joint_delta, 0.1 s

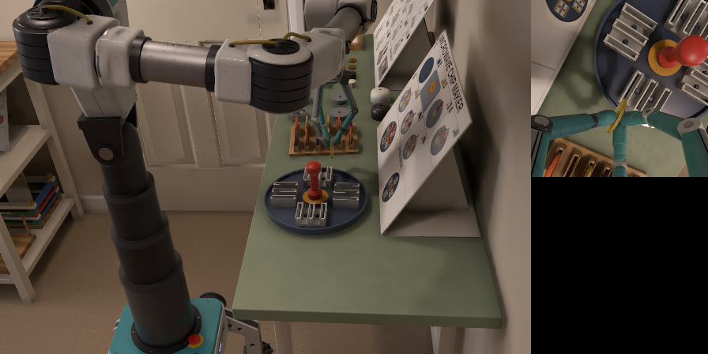R joints 83 13 -91 86 -99 94 77, 474 52 956, 0 -13 -99, -100 6 -1, 2, tips 0 -10 199, 5 3 199, -6 3 199. Torso joints 430. Base. Camera 498 -1119 1680, -12 81 -57, 99 9 -9

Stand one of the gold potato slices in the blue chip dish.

R494549495543498498509498t500506498i496495498m504496498 B500500500
